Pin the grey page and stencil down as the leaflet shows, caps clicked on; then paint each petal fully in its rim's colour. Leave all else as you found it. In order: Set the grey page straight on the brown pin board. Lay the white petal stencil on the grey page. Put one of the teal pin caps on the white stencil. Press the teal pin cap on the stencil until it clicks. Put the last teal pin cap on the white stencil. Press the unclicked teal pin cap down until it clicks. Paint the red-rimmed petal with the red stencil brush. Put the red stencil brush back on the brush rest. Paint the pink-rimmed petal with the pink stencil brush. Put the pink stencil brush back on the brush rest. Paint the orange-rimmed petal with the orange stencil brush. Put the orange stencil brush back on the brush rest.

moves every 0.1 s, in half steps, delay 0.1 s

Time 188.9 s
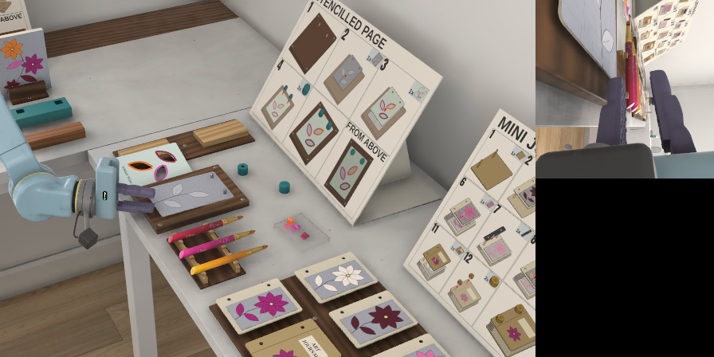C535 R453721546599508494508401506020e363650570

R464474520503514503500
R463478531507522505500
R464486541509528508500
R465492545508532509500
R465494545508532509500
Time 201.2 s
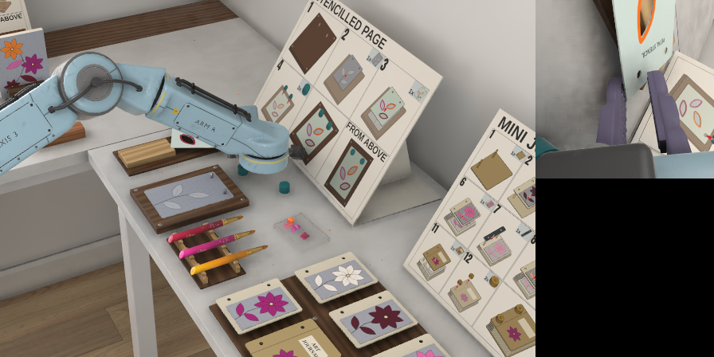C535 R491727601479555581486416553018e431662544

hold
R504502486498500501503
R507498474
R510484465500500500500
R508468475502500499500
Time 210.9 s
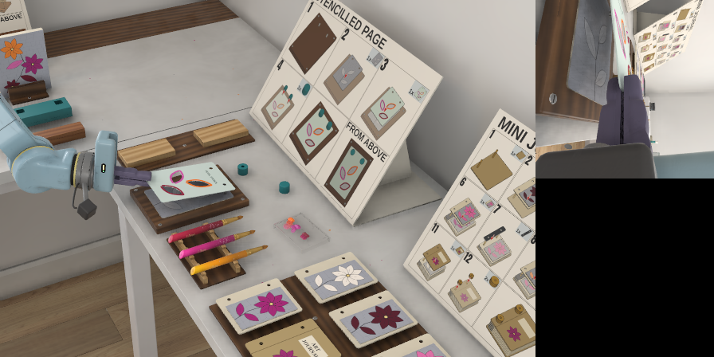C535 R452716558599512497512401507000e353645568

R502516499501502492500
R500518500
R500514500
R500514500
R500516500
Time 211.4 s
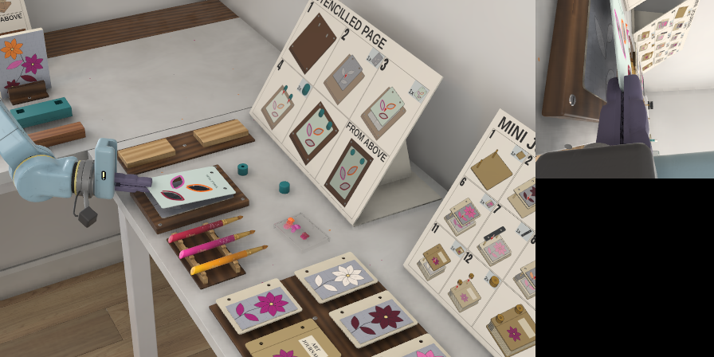C535 R452719558600508496508401506000e353650570

R500512500
hold
hold
hold
R500500500500500500510
R500500500500500500508
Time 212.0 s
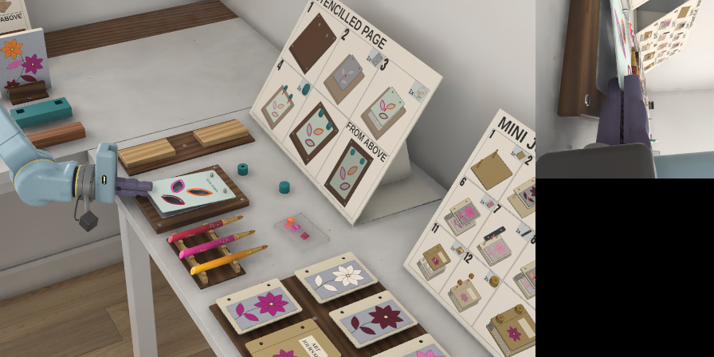C535 R452721558600508496508401506000e354652571

hold
hold
hold
hold
R487500500500500500504
R474498501500500500506
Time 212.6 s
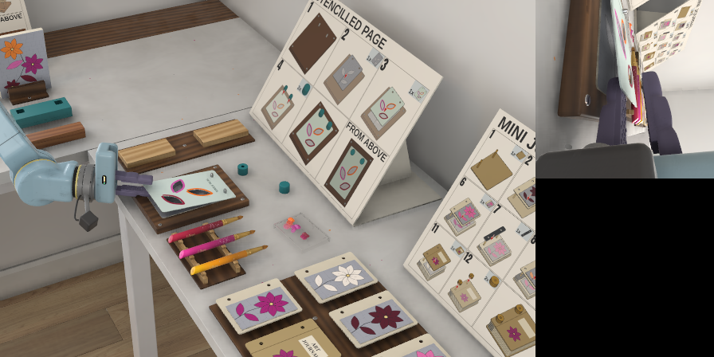C535 R452722558600508496508401506014e354652571

R467488501
R470478502501500502500
R487470503504502507500
R508468504506506516500e513436468
R532470504508508525500
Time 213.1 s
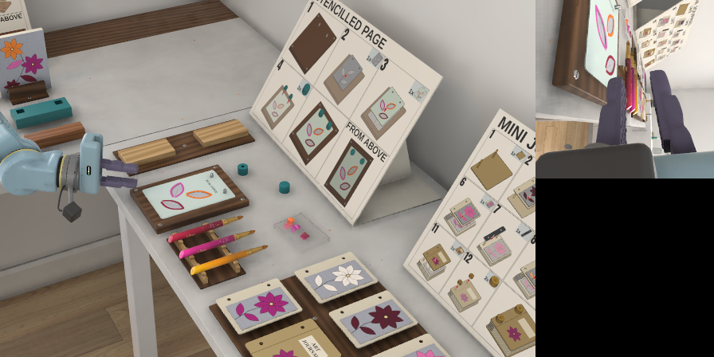C535 R446717559599512495512401504020e349645568

R548474507509510529500
R555476506511510532500
R553478507511510532503
R552480506510510533500
R553482507510510533507
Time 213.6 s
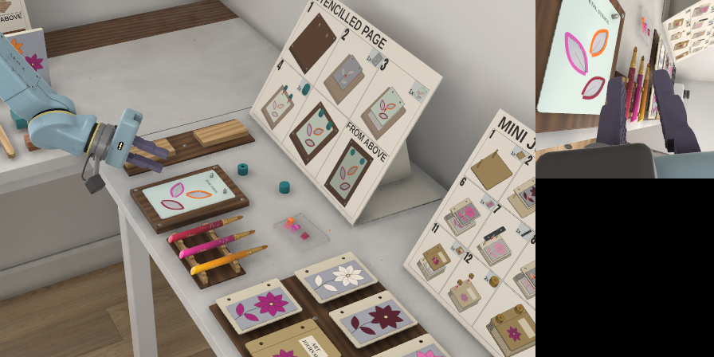C535 R459710560591540489540408493023e363626556

R552484509511510532500
R552488509511510532500
R550492507510510531500
R550492507510510533500
R550494507510510533500
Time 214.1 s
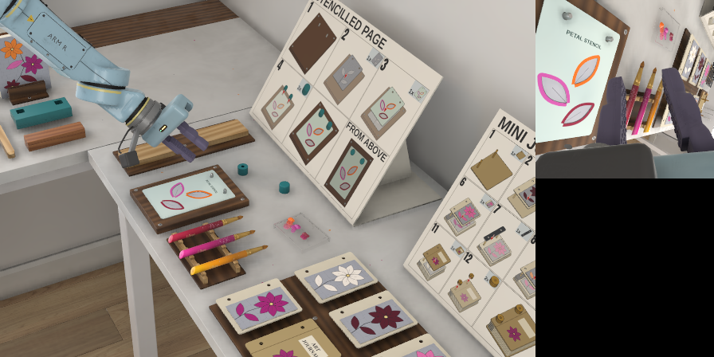C535 R473707562574566486563425480029e382617543

R550498507511508532500
R549504508511508532500
R550508507510510533500
R549516506510510533500
R549522508513508534500
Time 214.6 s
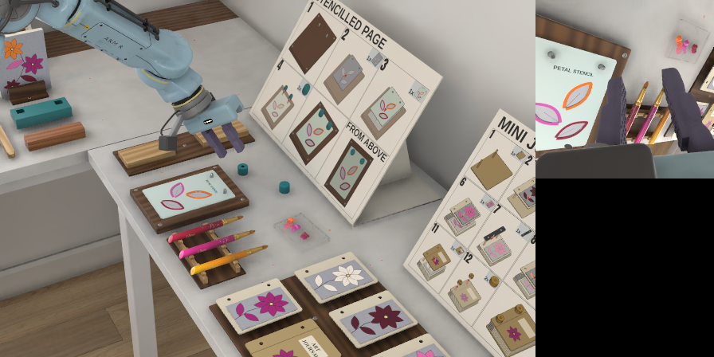C535 R487708564548587488580451466029e407617529

R549526508511508532500
R550528507510510533500
R550530507510510533500
R550532507511510532500
R549532508510510531500
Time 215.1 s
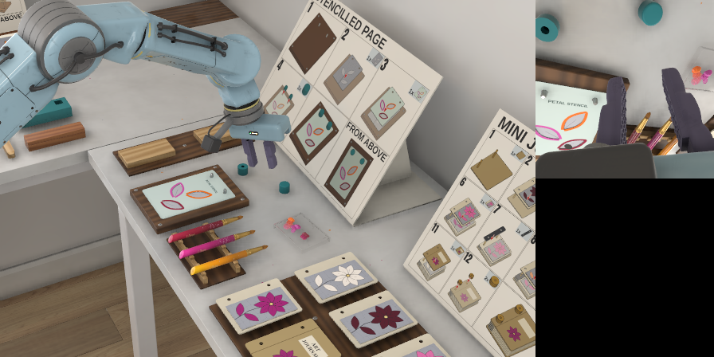C535 R500715566518598494587481455029e429632523

R546530508509510529500
R532520504507506520500
R514510501505502509500
R503500500
hold
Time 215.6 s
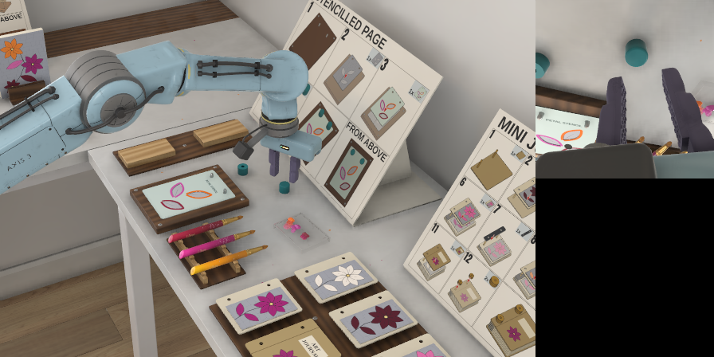C535 R508721568500600500587500450029e442653523

hold
hold
R505518506
R509536511
R505542509
R503532503
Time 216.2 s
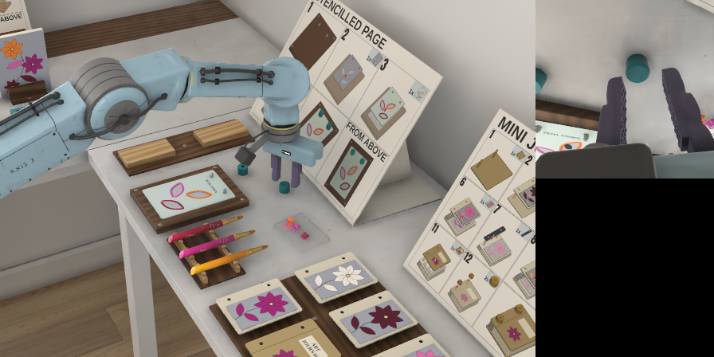C535 R509726569500600500587500450029e443656524

R500518500
hold
hold
R500500500500500500471
hold
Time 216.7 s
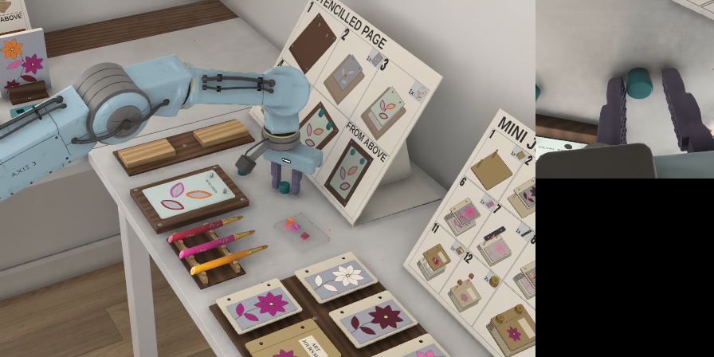C535 R509729569500600500587500450029e444659525

hold
hold
hold
hold
R497478500500502500500
R489458496500504500500
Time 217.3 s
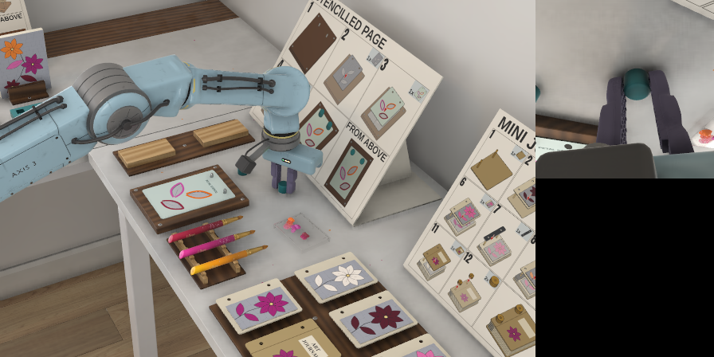C535 R509729569500600500587500450019e444659525

R465460490500508500500
R442476484500514500500
R428482480500520500500
R423482476498520501500
R420486476498520501500
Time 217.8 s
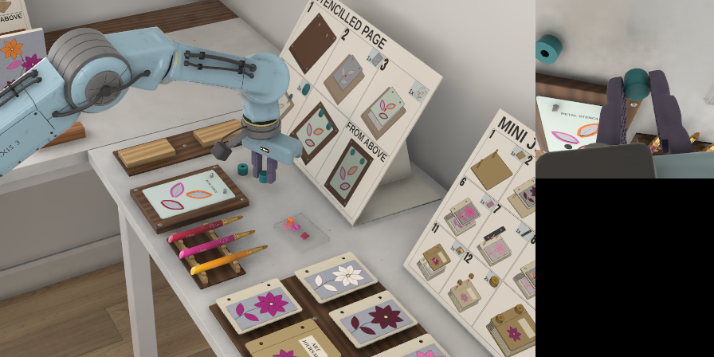C535 R498721566501600500581500441019e437641521

R423488476500520500500
R446494485500514500500
R476498494498506501500
hold
hold
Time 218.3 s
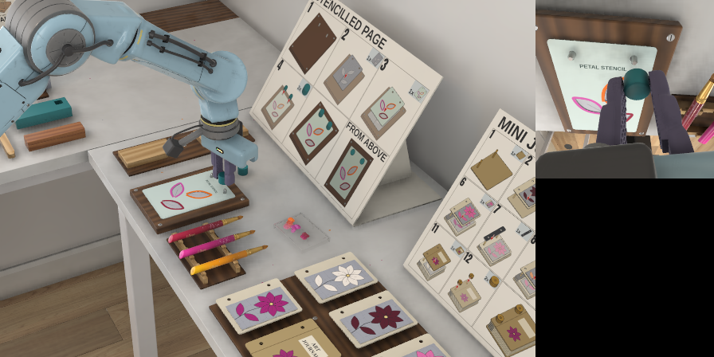C535 R482718561500600500571500430019e427626518

R500500500
hold
hold
R501506502
R503512503
R503516503
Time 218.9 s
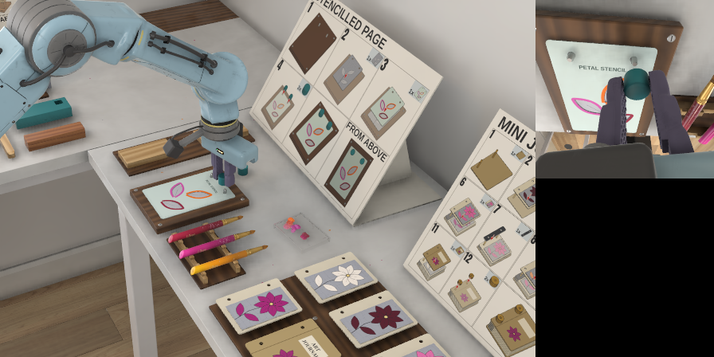C535 R483719561500600500571500430019e427627518

R501518502
R501518502
R501516502
R500512500
R500514500
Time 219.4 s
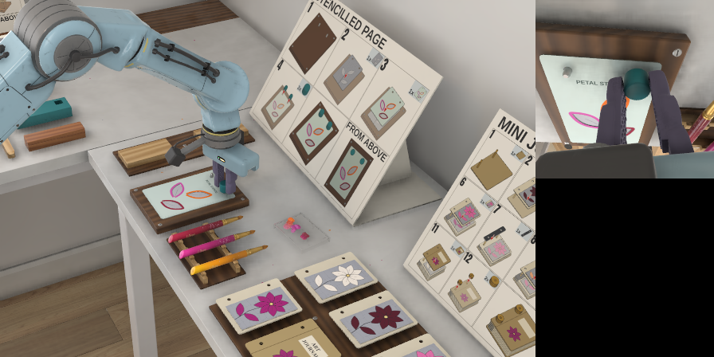C535 R483724562500600500571500430019e429629519

R500510500
R500506500
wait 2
R500506500501500502510
R500506500501500502508
R500504500500500500500
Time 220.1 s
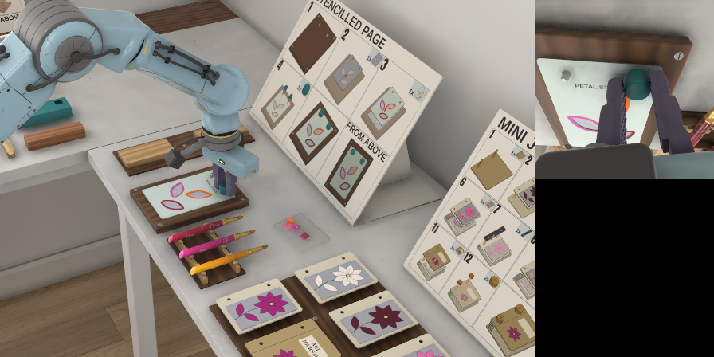C535 R483725562500600500571500430022e429630519

hold
R500498500
R498494501
R498486501
R498478501
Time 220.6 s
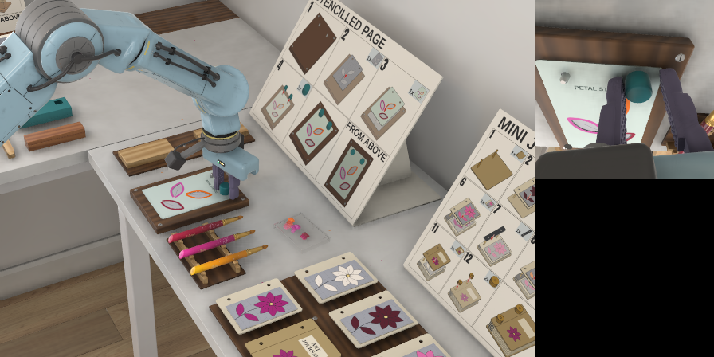C535 R483725562500600500571500430027e429630519

R503474497
R511482491
R514494486
R512504487
R508508494
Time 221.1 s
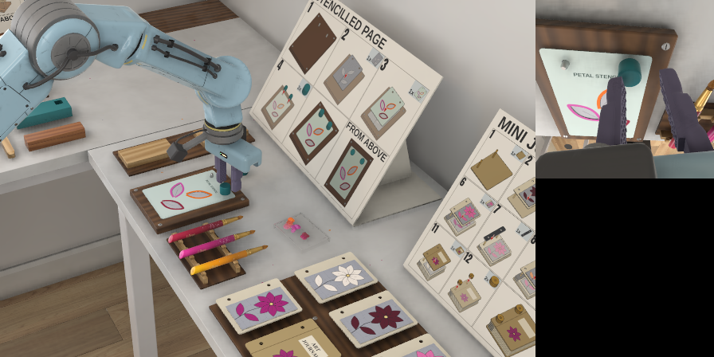C535 R485720560500600500571500430027e429628518

R503512497
R500514500
R500522500
R500530500
R500538500
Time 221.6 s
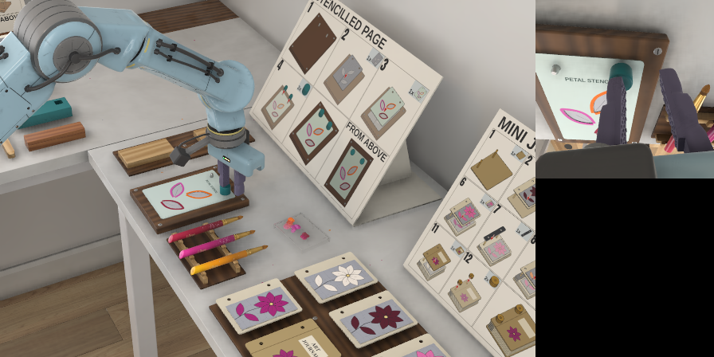C535 R485722560501600500571500430027e430629518

R502542499
hold
hold
R502550499
R502556499
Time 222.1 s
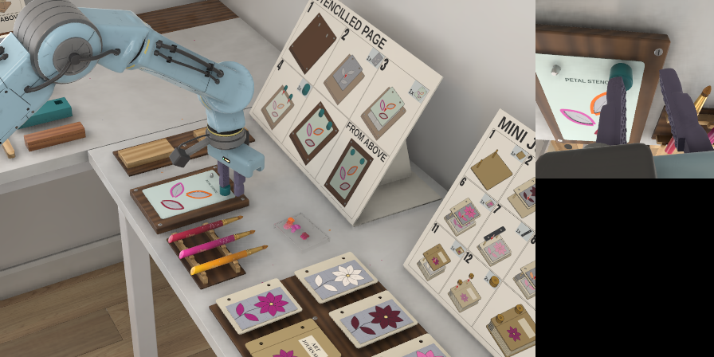C535 R485722560500600501571500430027e430629517

R502558499
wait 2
R502526499
R502498499
R503480503500490500500
R505468509506478498500
